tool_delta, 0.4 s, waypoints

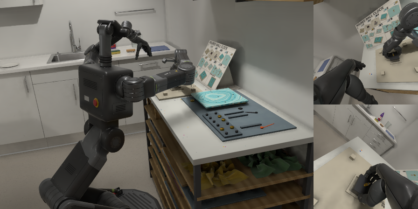R 79 579 1927, 1 100 -1, -27 1 96, 50, tips 15 15 124, 21 80 125, 4 80 125, -13 79 122, -27 88 110. L -116 404 1969, 0 100 0, -77 0 -64, 96, tips 15 12 123, 21 -106 124, 4 -106 125, -13 -107 122, -28 -104 102. Base. Camera 645, -3 36 93, 100 7 0

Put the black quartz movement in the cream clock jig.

R502503519506493501486t502537489i499478496m500488498r500494499l500501500 L500500500500500500500 B500500500
